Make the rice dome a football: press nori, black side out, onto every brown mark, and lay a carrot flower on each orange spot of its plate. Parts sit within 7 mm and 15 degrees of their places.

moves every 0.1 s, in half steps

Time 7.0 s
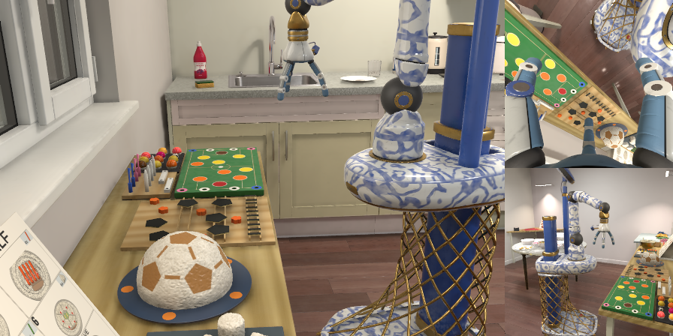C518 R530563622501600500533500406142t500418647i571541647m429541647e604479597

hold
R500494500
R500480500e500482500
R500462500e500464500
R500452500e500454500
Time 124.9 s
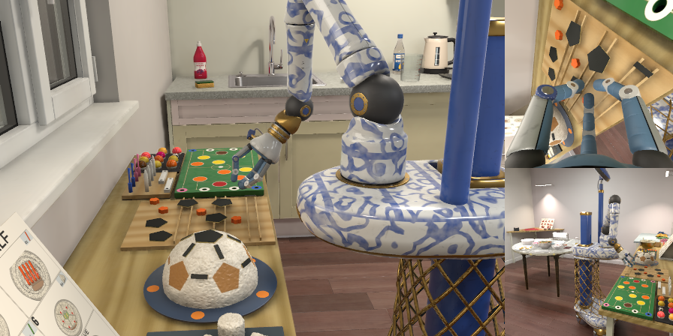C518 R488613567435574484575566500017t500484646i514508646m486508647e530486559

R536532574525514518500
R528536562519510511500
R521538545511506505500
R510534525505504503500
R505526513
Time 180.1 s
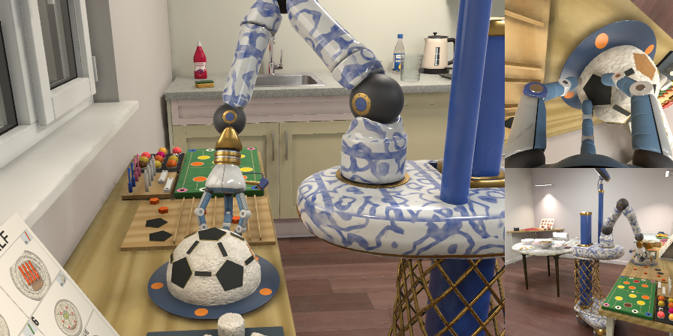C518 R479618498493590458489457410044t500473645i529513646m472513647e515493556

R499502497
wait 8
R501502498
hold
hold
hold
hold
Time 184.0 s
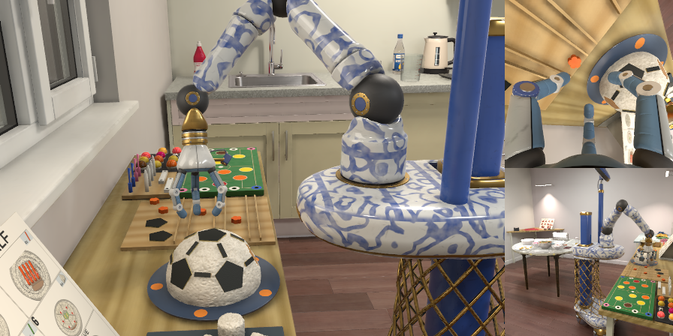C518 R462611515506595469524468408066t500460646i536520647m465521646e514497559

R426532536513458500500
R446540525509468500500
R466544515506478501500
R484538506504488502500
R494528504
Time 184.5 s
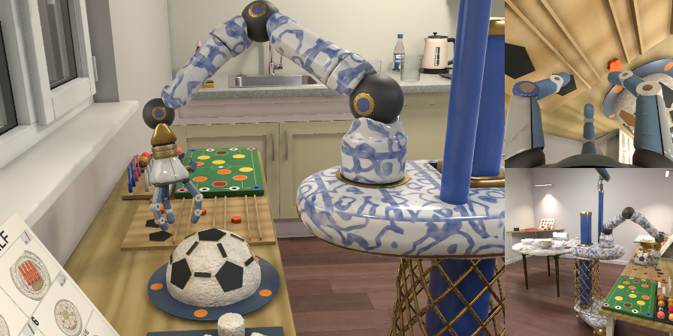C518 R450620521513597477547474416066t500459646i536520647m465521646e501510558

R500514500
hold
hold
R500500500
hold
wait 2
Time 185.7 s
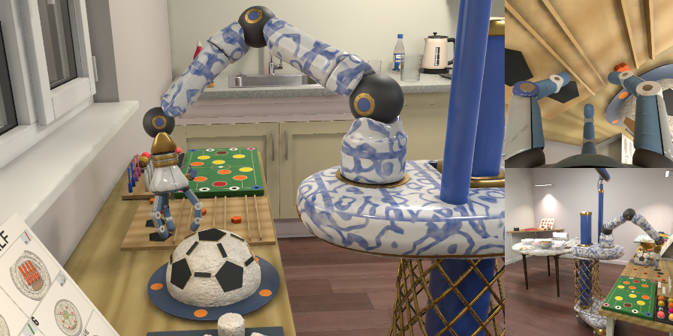C518 R449625521513597478548474416066t500459646i536520647m465521646e500512558

R495502496
R492500494
R489500490
R487500485
R486500482
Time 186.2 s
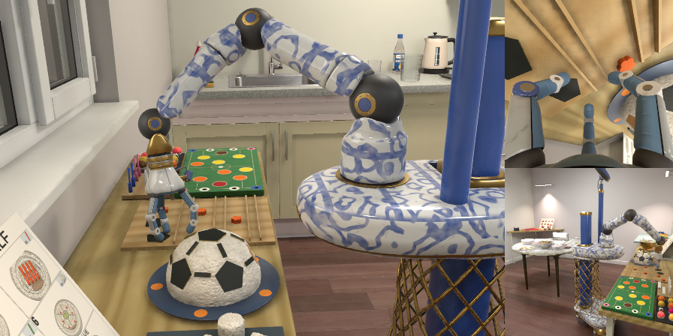C518 R447625519513597478548475416066t500460646i536520647m465521646e498513556

R485500484
R485500484
R486500487
R489500490e494512499
R493500492
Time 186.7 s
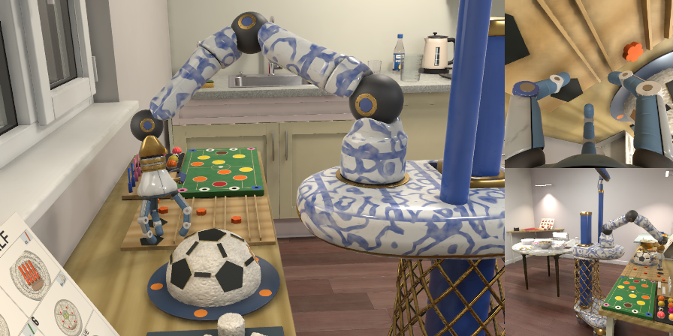C518 R443626515513597478548475416066t500460646i536520647m465521646e496516554

hold
R499498497
R504496502
R503496504
hold
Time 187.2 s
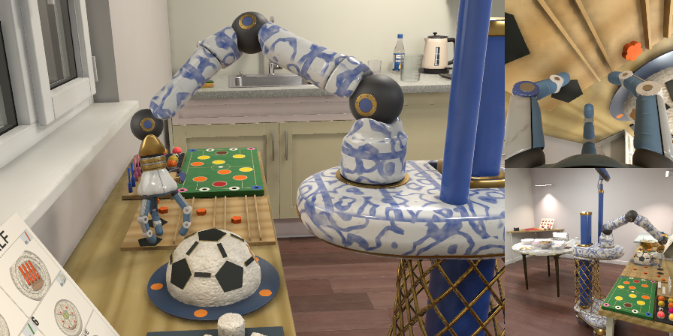C518 R443625515513597478548475416066t500460646i536520647m465521646e496516554

hold
hold
R497492501
R493484501504500502500
R490484502509500504500
R493490501515498510500
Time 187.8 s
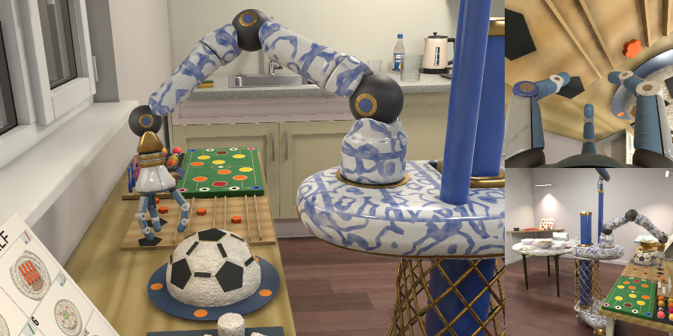C518 R442623516511597481548478415066t500460646i536520647m465521646e496514553

R494494499524498514500
R494494499530500516500
R492494498533500520500
R492496498533500520500
R492496498534500521500
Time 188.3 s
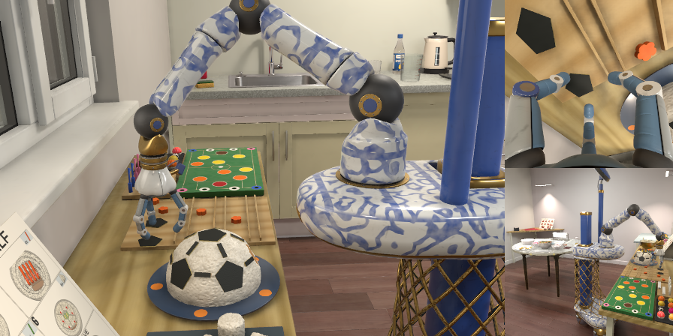C518 R440622517497600505550506414066t500459646i536520647m464521646e495503538

R492496498535500519500
R491498500535498519500
R491498500535498519500
R491500500534500521500
R492500498534500521500
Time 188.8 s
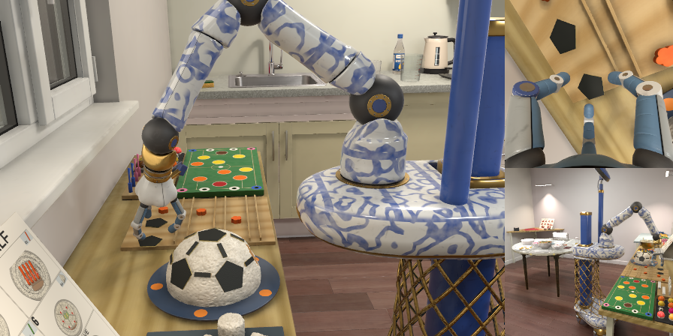C518 R437621517479592535546540421066t500459646i536520647m464521646e494498515

R491502500533500518500
R493502501532500517500e490522438
R491504500526500515500
R491506500519500511500
R490510502513500506500
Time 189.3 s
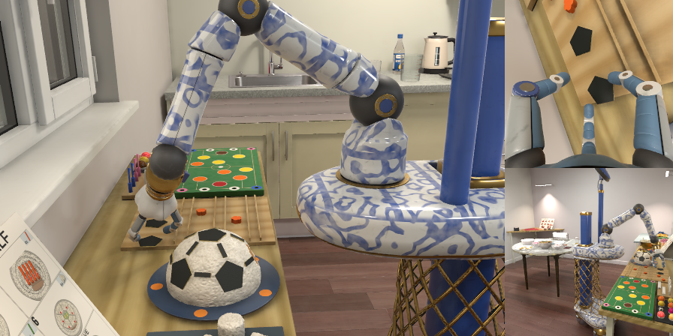C518 R434621518467577555539564434066t500459646i536520647m464521646e492503500

R492514503
R494510504
hold
hold
hold
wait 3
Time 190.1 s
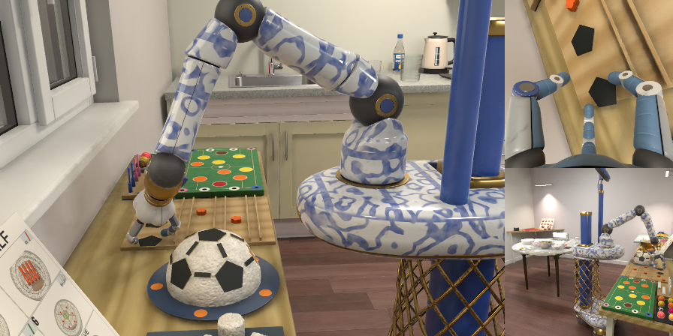C518 R433623519467575557539566435066t500459646i536520647m464521646e491505499

R502500496500490500500
R503500493500482500500
R503498493500480500500
R503500495500484500500
hold
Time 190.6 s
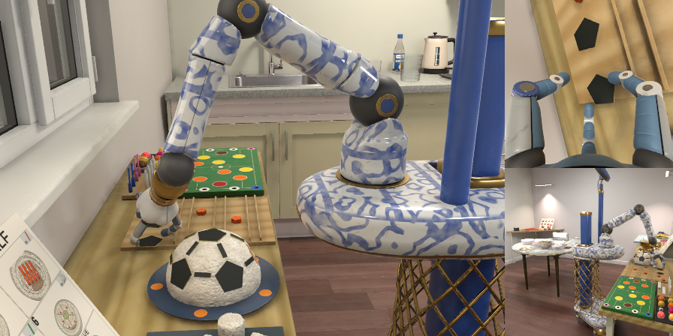C518 R433623517460575552546566441066t500459646i536520647m464521646e492503498

hold
hold
R500508500500496500500t500502500i497499500m502499500
R501516498500492500500t500508500i493496500m507496500
Rt500512500i489494500m510494500
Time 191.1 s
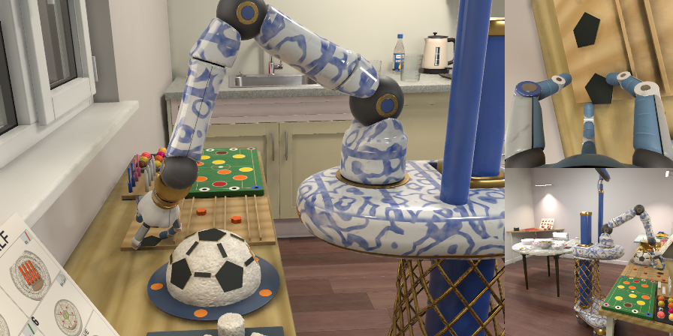C518 R433625517458575551549566442060t500462646i533519647m467519646e492504498

R502504501t500505500i496498500m504498500
Rt500502499i495498499m505498499
Rt500502499i494498498m506498498
R502502501
hold
hold
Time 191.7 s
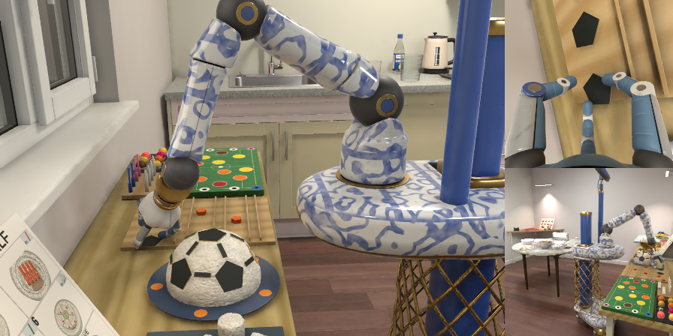C518 R433625517458575550549566443047t500471646i529514646m470515646e492504498

hold
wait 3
R500488500
R501476498499500497500
R503466493495498491500i494499498
R504464486490496484500
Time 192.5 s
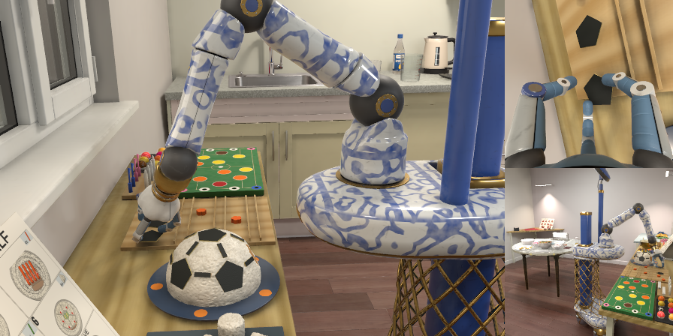C518 R434620516460578548552563442046t500471646i529514646m471515646e494501499

R505464480485492475500
R505468476481490469500
R507472472479490466500
R508476469477488465500
R510480465474486466500
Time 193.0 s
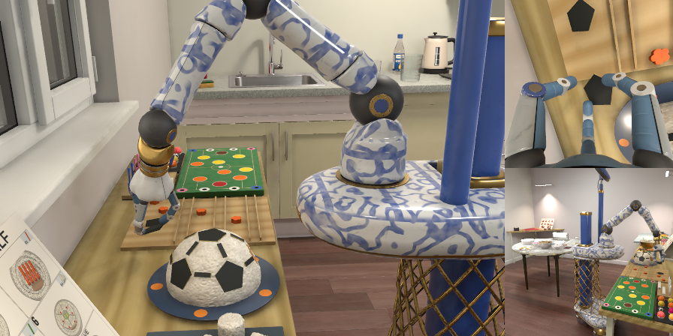C518 R436614509478592533569538439046t500471646i529514646m471515646e497495513

R511482463474486466500
R514486462474488466500
R514490462472486467500
R515494463471486468500
R515496463471486468500
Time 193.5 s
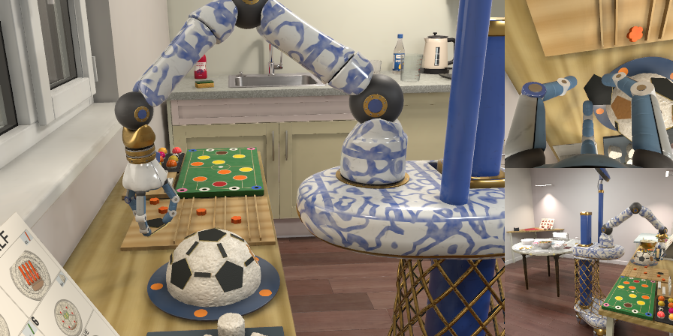C518 R441611498506600507583499445046t500471646i529514646m471515646e494500526

R515500463471486468500
R517504464470488470500
R519508469471488473500
R520512472473490474500
R521516475477492478500
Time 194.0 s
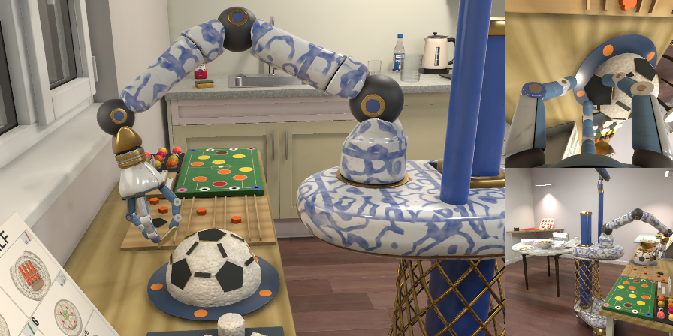C518 R446612488531594485584465458046t500471646i529514646m471515646e488513534

R522520477483494485500
R519520483490496493500
R517518488
R509510495
R503504499500500500500
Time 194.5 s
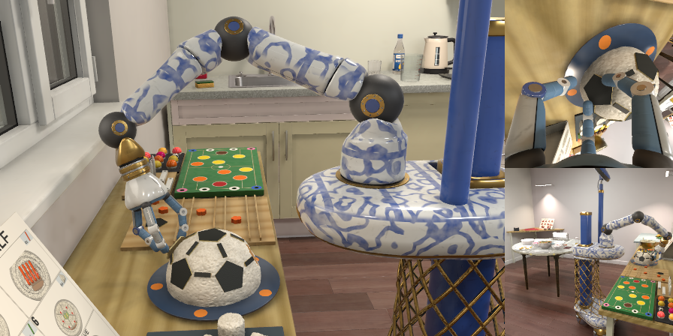C518 R450616485536591480583459463046t500471646i529514646m471515646e486518535

R500500500
hold
hold
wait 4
R503504499498500499500
R506508496
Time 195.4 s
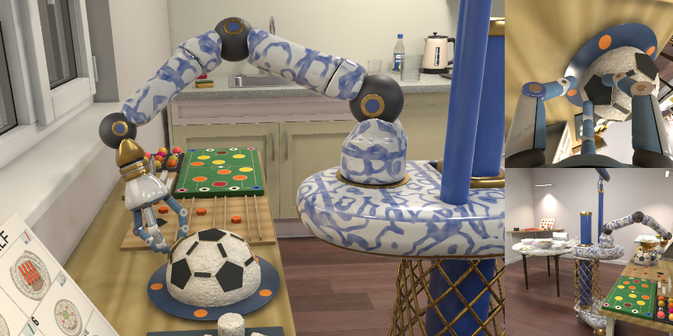C518 R451617485537591480583458463046t500471646i529514646m471515646e486518535

R509508495
R509504495
R508504497
R505504498
R504504497
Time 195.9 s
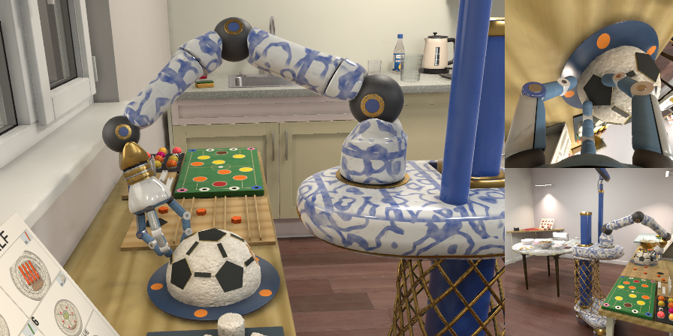C518 R452618484537591479583458463046t500471646i528514646m471514646e486518536

hold
R503502499
hold
hold
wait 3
R498500499
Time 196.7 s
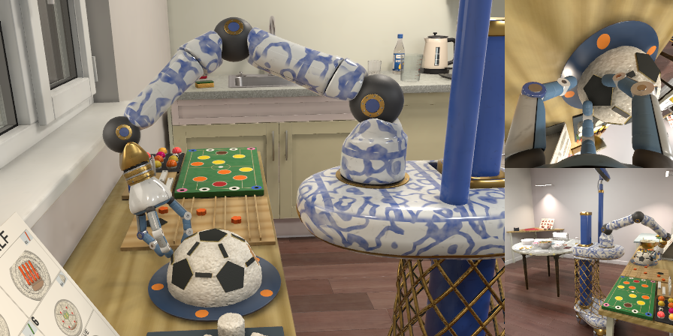C518 R453618484537591479583458463046t500471646i528514646m471514646e486518536

R497500501
R497500501500500500500
hold
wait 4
Rt500497500i498500499m503501499
Rt500492501i503503501m498503500
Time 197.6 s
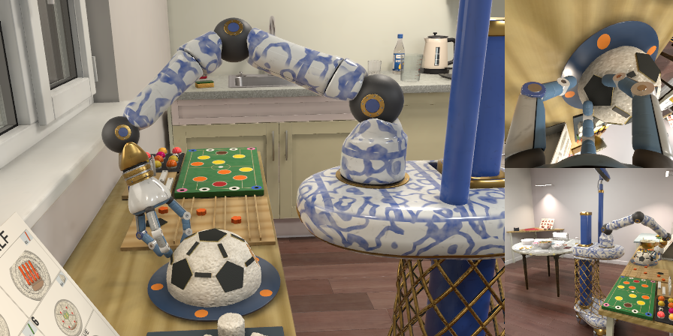C518 R452618484537591480583458463048t500469646i528515646m471515646e486518535

Rt500489501i507505501m494505501
R500498500i507505501m494506501
Ri506505501m494505501
hold
Ri501501500m497503500
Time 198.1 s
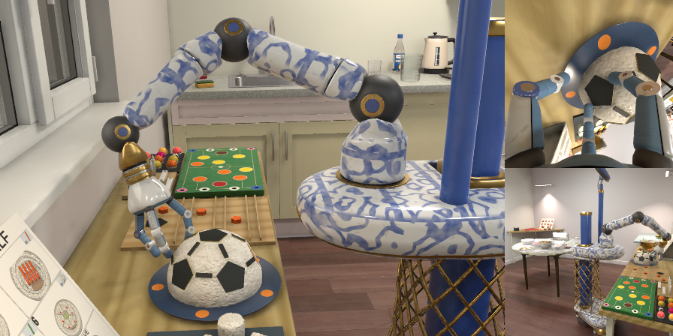C518 R452618484537591479583458463066t500460646i536521647m464520647e486518536

R500498500m497503500
R494492504m500501500
R485484508502502501500m501500500
R476476513509504504500m501499500
R471472515518508509500
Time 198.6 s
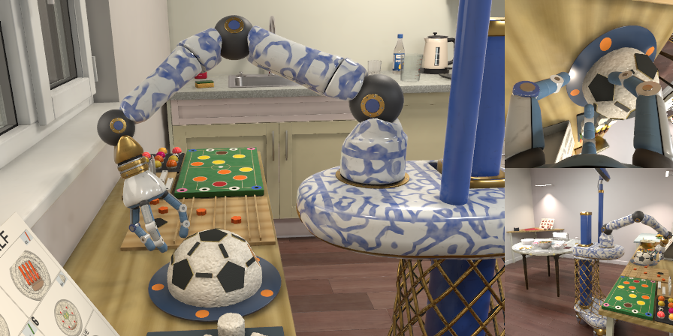C518 R448615486535592482583461460066t500460646i535521647m464521647e486517535

R467472518526514515500
R466476519532518517500
R465480523534520521500
R463482522535520523500
R462484524536520526500
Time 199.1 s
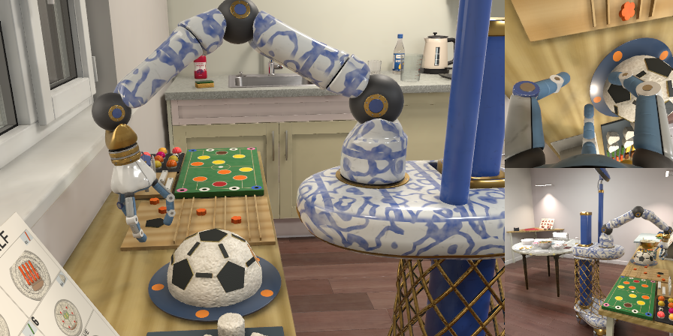C518 R438609492517598506579490439066t500460646i535521647m464521647e489507525

R461488526535520528500
R460492528533520529500
R462494529532520531500
R462496529531522532500
R463502531531520532500
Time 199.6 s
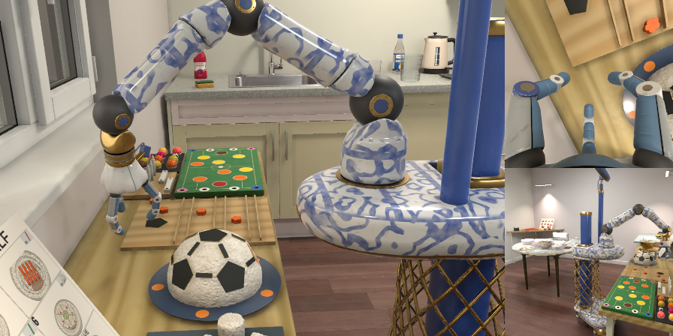C518 R428607500494594533563529428066t500460646i535521647m464521647e491503512

R465506532530520534500
R467510533530518534500e496510456
R474516532526518534500e494516457
R477522534523516531500
R485528531518512526500
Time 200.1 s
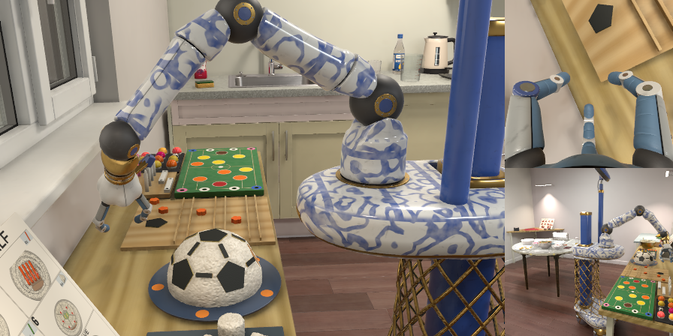C518 R420611510476580555539560430066t500460646i535521647m464521647e490506501

R493532530515508520500
R500532524508504511500
R503522517
R503512508501500503500
hold
